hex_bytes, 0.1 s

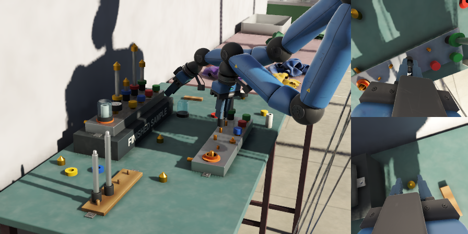R -4 598 1911, -58 76 28, 44 0 90, 41. L 177 551 1514, -8 99 12, 83 0 56, 14. Base. Camera 655, 1 35 94, 100 -3 0

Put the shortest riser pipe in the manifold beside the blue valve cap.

8008008008008008009157FC7FF822800800800FFF800800800
